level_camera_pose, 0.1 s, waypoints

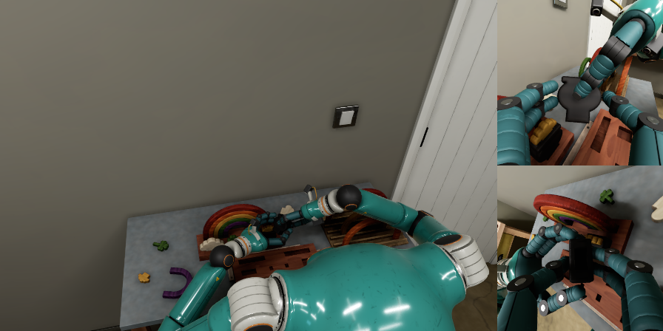R 109 878 798, -74 65 18, 63 59 51, 21, tips 0 -18 144, 12 20 146, -12 19 146. L 94 883 791, 75 13 65, 65 0 -76, 58, tips 0 38 146, 12 -37 147, -12 -37 147. Base. Camera 1016, 0 63 78, 100 1 0
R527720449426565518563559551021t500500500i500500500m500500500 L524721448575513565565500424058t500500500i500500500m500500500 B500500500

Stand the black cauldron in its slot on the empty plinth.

R527719450426565518563559551006t500530484i500475489m500475489 L524721448575514564565500424072t500508500i500492500m500492500
